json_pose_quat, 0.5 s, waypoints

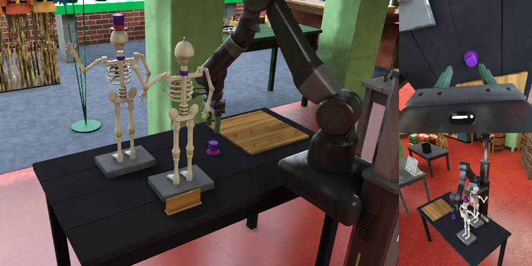R 538 123 133, -1 -1 -100, 98 -18 -1, 64. Base. Camera -625 1006 814, 73 -52 -44, -56 -83 3
{"arm": {"position": [0.538, 0.123, 0.133], "rotation": [0.000, -0.768, -0.641, 0.006], "gripper": 0.064}, "base": [0.000, 0.000, 0.000]}

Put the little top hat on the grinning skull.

{"arm": {"position": [0.553, 0.103, 0.077], "rotation": [-0.001, -0.769, -0.639, 0.004]}, "base": [0.000, -0.001, 0.000]}
